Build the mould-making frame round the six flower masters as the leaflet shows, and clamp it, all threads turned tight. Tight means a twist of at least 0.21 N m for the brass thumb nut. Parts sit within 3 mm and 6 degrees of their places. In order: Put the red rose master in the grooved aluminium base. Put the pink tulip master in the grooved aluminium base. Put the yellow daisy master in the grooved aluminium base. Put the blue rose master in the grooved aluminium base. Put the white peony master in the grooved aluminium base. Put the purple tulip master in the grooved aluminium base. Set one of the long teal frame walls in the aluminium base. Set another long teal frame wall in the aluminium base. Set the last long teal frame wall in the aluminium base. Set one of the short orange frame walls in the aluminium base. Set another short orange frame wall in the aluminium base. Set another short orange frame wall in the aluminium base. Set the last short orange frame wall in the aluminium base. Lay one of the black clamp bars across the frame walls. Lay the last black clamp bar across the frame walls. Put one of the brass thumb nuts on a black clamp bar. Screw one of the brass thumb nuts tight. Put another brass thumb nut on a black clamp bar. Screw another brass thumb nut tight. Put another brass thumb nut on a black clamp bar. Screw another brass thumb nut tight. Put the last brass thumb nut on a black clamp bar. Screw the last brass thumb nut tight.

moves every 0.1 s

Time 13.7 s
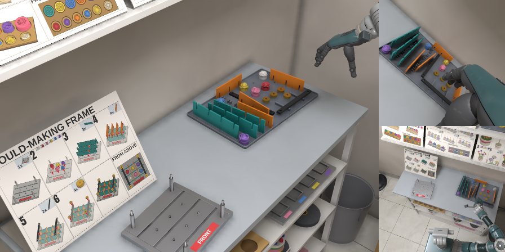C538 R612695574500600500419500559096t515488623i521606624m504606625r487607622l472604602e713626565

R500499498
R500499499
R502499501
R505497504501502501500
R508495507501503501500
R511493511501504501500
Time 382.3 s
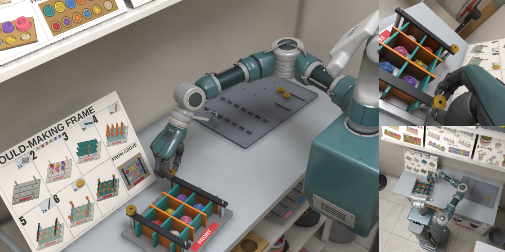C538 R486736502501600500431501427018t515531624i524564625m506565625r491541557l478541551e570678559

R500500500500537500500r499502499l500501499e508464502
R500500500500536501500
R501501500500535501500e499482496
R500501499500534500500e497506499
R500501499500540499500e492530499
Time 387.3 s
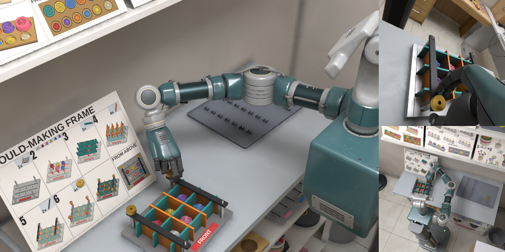C538 R485736502500600500551500414034t515523624i523573625m507571625r490540565l479539559e549687537

R501499500501482500500t500504499i500499500m500498499
Rt501513498i500494499m499494499r500500498l500501498
Rt500501500i500498500m500499500r500500501l500500501
Rt499495501m500502501l500500501
Rt499492501m500504501
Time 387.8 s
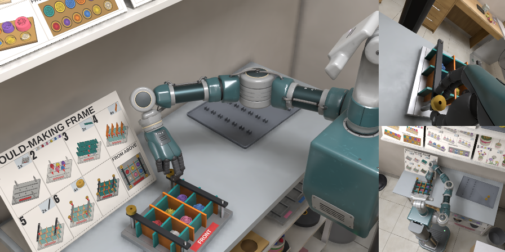C538 R485736502500600500559500419031t515524624i523570625m506570625r490540566l479539560e546686533

Rt500499501i500498500m500499501
Rt500508500i500492500m500492500
Rt501506500i500496500m500496500
Rt501515496i499493498m500493497r500500498l500500499
Rt503525491i498488496m499488495r500500497l501500497
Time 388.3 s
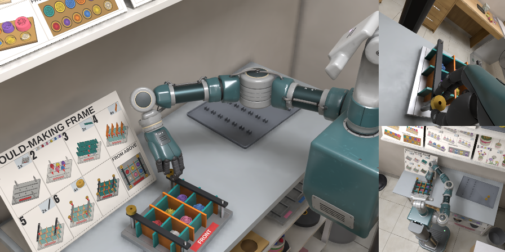C538 R485736502500600500559500419021t515530624i523566625m506566625r490541565l479539559e546686533

Rt504535484i498482494m499483492r500500497
R501499499501502500500i498482494m499483492r500500497l501501497
R501500498501514500500t503534485i498481493m500482492r500500497
R501501498500529501500r500500497l500500498
R502501499500544501500t503534484r500500497l500500498e531506540
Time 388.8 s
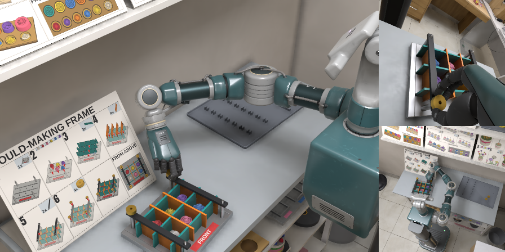C538 R485736502500600501535501406018t514531624i525563625m507565624r490540561l479540555e550688538

R501501499500555501500
R501501499500560501500t506535484i496483494r500501497l500501498e541499543
R501501499499559501500e540490537
R500501499499553501500e531477527
R500501499499545501500t508535484r499501498l500501498
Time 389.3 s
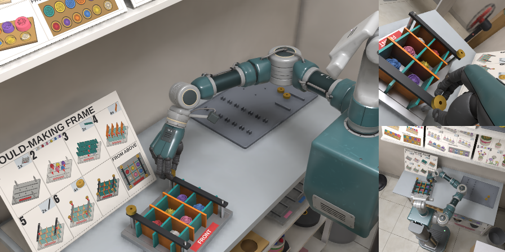C538 R486736502501600500442501419018t513531624i524563625m507565625r490541557l479541552e569683557

R500501499500541501500
R500501499500539500500
R501501499500538500500e503481501
R501501499500537500500e501501501
R500501499500539500500e497512499
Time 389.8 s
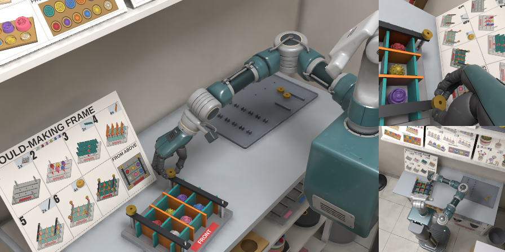C538 R486736502501600499404500473018t514531624i524564625m507565625r490542556l478541551e573674560

R500501499500544500500
R500500499500548500500
R500500499500553500500
R500500499500559500500e465501471
R500500499501562500500
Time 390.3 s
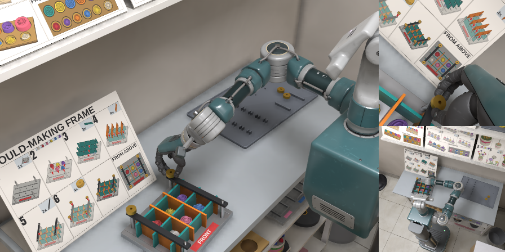C538 R486736502500600498420501561019t515531624i524564625m507565625r490542556l478541551e562676552

R500500498501563499500e460506457
R500500499500563499500
R500499499500563500500
R500500499500563500500e473504458
R501500499500563499500
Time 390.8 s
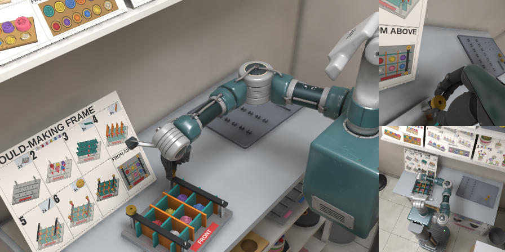C538 R485736502499600498520502598019t515531624i524564625m507565625r490542556l478541551e545681531

R501499500500557499500
R501499500500547500500t505534485m499484494r500501500e486482470
R501499500500531500500t502517494i499491497m499492497e493487481
R501499500500514500500t499500500i500501500m501500500r500499500
Rt500499500m501501500r500499500
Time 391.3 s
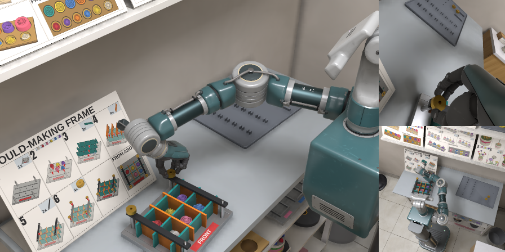C538 R485736502499600499571501570022t515529624i524565625m507566625r490542556l478541551e540675519

Rt500499500i499502500m500501500
Rt501499500i500502500m500502500
Rt500498500i500503500m500503500
Rt500497499i500503500m500504499
Rt500497500i500501500m500502500l500500501
Rt500497500m500499500r500499504l500499501
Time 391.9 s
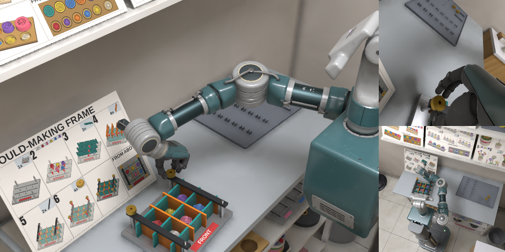C538 R485736502499600499571501571030t515525624i524569625m507570625r490541556l478541551e540675519

Rt500497500i500501500m500500501l501498505
R501499499500491500500t500495500i500505500m500504500r500499507l500499503
R501499499500477500500l501499505e504498510
R502499499500461500500i500503500r500500504e510501522
R502499500500448500500r500500502l501499504e514504531
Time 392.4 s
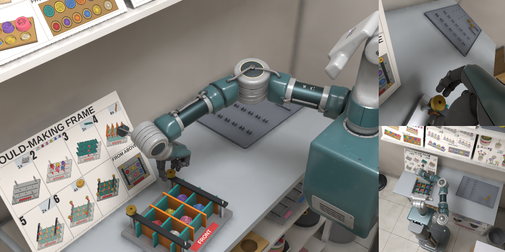C538 R485736501499600499547501588039t515520624i524574625m507574625r490540564l479539557e541674523

R502499500500441501500r500500502l500500502e519504538
R502499500500440501500e522505539
R502500499500439500500l500500501
R501500499500439500500
R501499500500439500500
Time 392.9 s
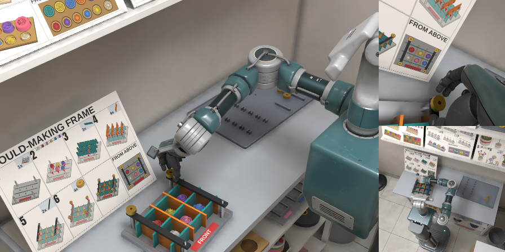C538 R486736501500600498445502583039t515519624i524574625m507574625r490540566l479539560e554674543

R502500500500439500500e538496539
R501500500500442500500
R501500500500446500500
R500501500499450500500e525501519
R499500500499455500500
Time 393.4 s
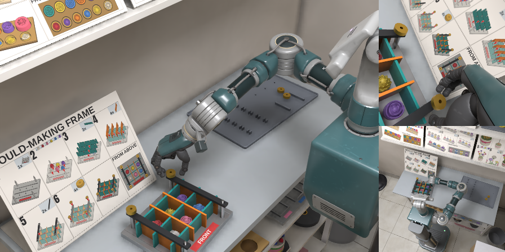C538 R486736502501600500400501498039t515519624i524574625m507574625r490540566l479539560e570674558

R499499500499460500500
R499500500499462500500
R499500500499462500500
R499500499499462500500e495532497
R499500498500461500500e490541492
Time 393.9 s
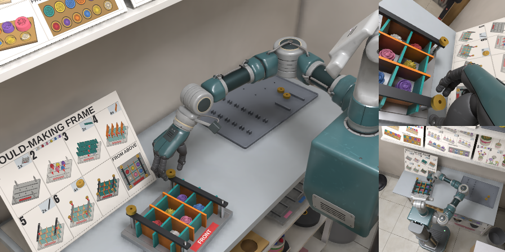C538 R486736502501600500425501434039t515519624i524574625m507574625r490540566l479539560e572680560

R500501499500457500500
R500500499500451500500
R499499498500446500500
R499500497501441500500
R500500498501444500500e458493457
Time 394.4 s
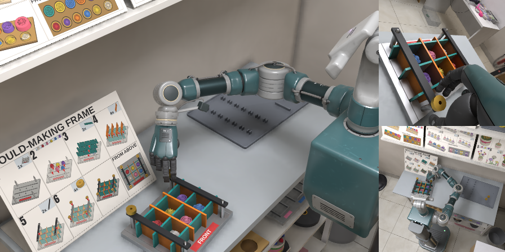C538 R486736502500600500503500400039t515519624i524574625m507574625r490540566l479539560e559691548

R500499498501453500500t501508499i499496499m500496499r500500499l500500499e465482461
R500498499501468500500t500501500i500498500m500498500r500501500l501500500
R501499500501485500500t500505500i500497500m500497500r500500499
R501500501501496499500t501515497i499492499m499493498r500500498l500501498
Rt500501500i500499500m500499500r500499500l500501500
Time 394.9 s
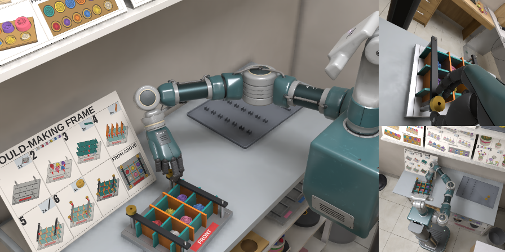C538 R485736502500600500549500413027t515527623i523569625m506569624r490540565l479539559e549687536

R501500499501500500500t500495501i500503501m500502501r500500501l500500501
Rt499492502
Rt500496501
Rt500499500
Rt500507500i500493500m500494500
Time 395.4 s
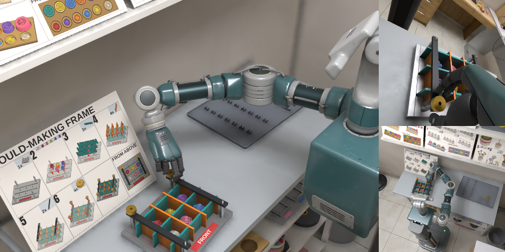C538 R486736502500600501550501413034t515522624i523571626m506571625r490540566l479539560e549686536

R500499499t500512500i500488500m500489500
Rt501510498i500494499m500496499r500500499l500500499
Rt502522493i499490496m499491496r500500497l500500497
Rt504535485i498484493m499485492
Rt504536484i497482493m499483492r500500497l501500497
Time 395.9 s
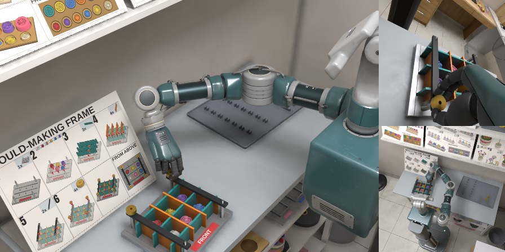C538 R485736502500600501550501413019t515531624i524564625m506565625r490540563l479539557e549686536

R501499498500507500500t505536483i497481493m499482492r500500497
R501500499499521500500r500500497l501501498
R501501499499536501500r500500497l500501498e523503531
R501501499500548501500r500500497l500500498
R501500499500555501500t503535483i496481493l500500498
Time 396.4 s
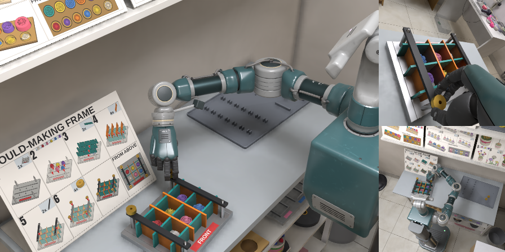C538 R486736502500600501497501400018t516531624i525564625m504564624r490540559l479540554e558687547

R501500499499557501500e539493536
R500500499499553501500r500501498l500501498e531477527
R500500499499546500500
R499500499500541500500
R499500499500539500500t502534484i497480492r499502499l500501499e507467503
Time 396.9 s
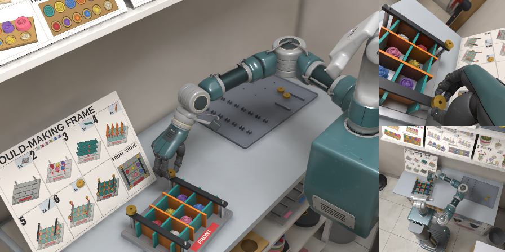C538 R486736502500600500423500436018t516531624i523565625m504564624r490541557l478541551e572677560

R500500499500538501500e504470500
R500500499500537500500e500491499
R500500499500539500500e496518499
R499500499500546500500e490536496
R499500499500553501500
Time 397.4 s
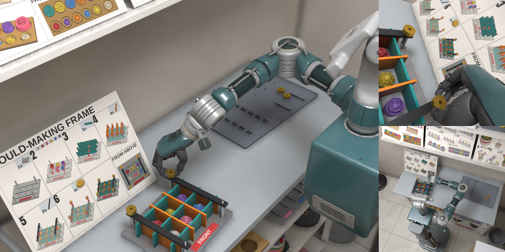C538 R486736502501600499400501504018t516531624i522565625m504564624r490542556l478542551e571677559

R499499499500557501500
R499499499501559500500t501534484r500501500e464501470
R499499499501559500500e461497464
R499499500501559500500e462498460
R500499500500559500500
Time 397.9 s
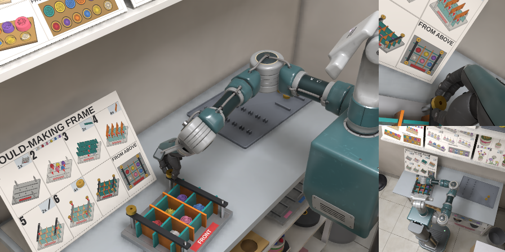C538 R485736501499600499452500588018t514531624i522564625m504564625r490543556l478542551e554680544

R500499500500557499500e472511461
R501499500500548499500e477505465
R502499500501537499500e484497474
R503498500501521500500i498482494m501481491
hold
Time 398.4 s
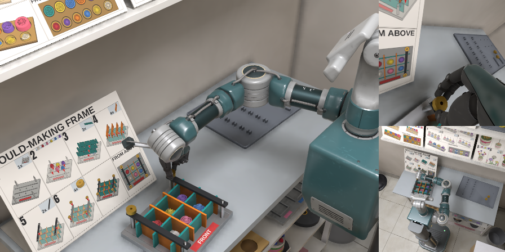C538 R485736502499600500515500599018t508531623i523562625m505566625r490543556l478542551e544682529

Rt511535485m501480491
hold
R503499499499501499500t511533486i498485494m499482492
R503499499499504499500t511532487m498483493e498496498
R502499500499508499500t511530488i497486495e497493495
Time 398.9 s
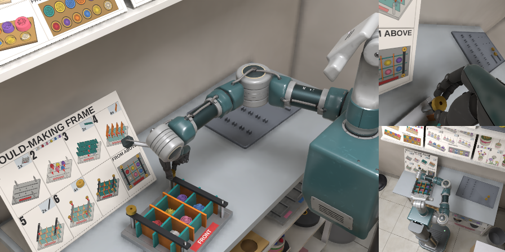C538 R485736502500600500519500598018t510530624i524562625m507566625r490543556l478542551e544681528

R502499500499510499500
R503499499499511499500i497487495
R503499499499511500500
R504499499499511500500
R504499499500511500500
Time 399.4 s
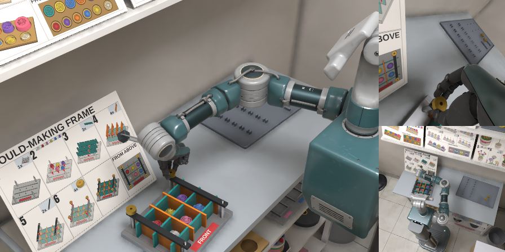C538 R485736502500600499538501593018t512530624i524561625m507566625r490543556l478542551e542679525

R503499499500512499500t509531487m498482492e496489490
R503499498499512499500
R503499498499511500500e498493493
R503499499499511500500t510531487i497485495
R502499499500511500500e497495492
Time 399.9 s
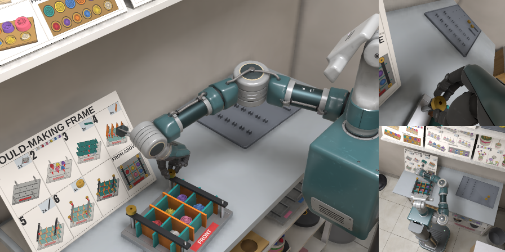C538 R485736502500600499556501583018t512531624i525562625m505565625r490543556l478542551e541676521

R502499499499512500500
R502499499499511500500e498497494
R502499499499511500500t512530487i496485494
R502499499500511500500e498497493
Rt513529488i496486494m501484493
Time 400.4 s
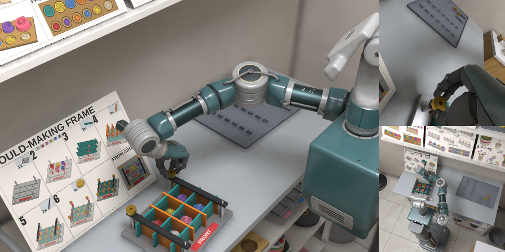C538 R485736502500600499570500571018t511530624i525562625m505565625r490543556l478542551e539675518

Rt510521493i497490496m500489495
Rt503506499i499497499m500496499
Rt500499500i501500500m499500500
Ri500501500m499501500
Rt501499500i500502500m499502500
